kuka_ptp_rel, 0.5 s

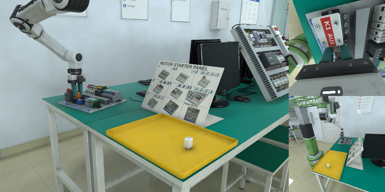R joints -107 83 127 88 -83 -53 93, 509 399 64, 0 0 -100, 98 20 0, 27. Torso joints 506. Base. Camera -68 -880 418, 63 73 -26, 75 -66 0

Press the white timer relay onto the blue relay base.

PTP_REL {A1 -0.03, A2 0.87, A3 0.01, A4 0.81, A5 -0.48, A6 -0.05, A7 -0.32}
GRIP(36.8)
